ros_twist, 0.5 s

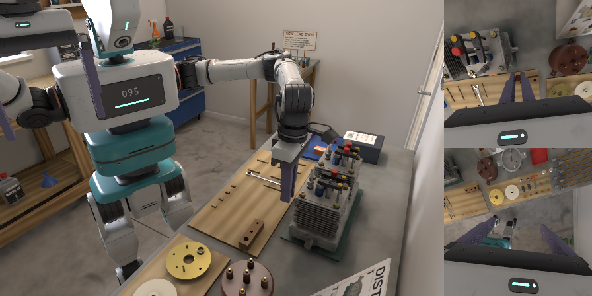R 420 -200 461, 0 0 -100, 0 -100 0, 128. L 549 236 171, 0 -1 -100, 41 -91 0, 15. Base. Camera 953 -205 652, -73 46 -50, 55 83 -5

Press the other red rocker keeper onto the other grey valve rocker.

right_twist: {linear: {x: 0.000, y: 0.000, z: 0.000}, angular: {x: 0.00, y: 0.00, z: 0.00}}
right_gripper: {position: 0.128}
left_twist: {linear: {x: 0.093, y: 0.177, z: 0.120}, angular: {x: 0.00, y: 0.00, z: 0.00}}
left_gripper: {position: 0.000}
cmd_vel: {linear: {x: 0.000, y: 0.000}, angular: {z: 0.000}}
